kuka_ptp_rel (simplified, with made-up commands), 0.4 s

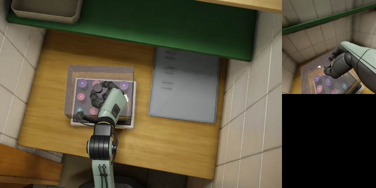R joints -37 -6 141 -6 -77 66, 455 307 1073, 18 72 -67, 97 -24 1, 11, tips 19 34 148, 21 74 150, 8 54 76, -14 51 67. Torso joints 692. Base. Camera 261 -8 2273, 21 15 -97, 57 -82 0

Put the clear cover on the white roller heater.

PTP_REL {A1 0.14, A2 -0.71, A3 0.48, A4 0.12, A5 0.28, A6 -0.07}
GRIP(0.0)
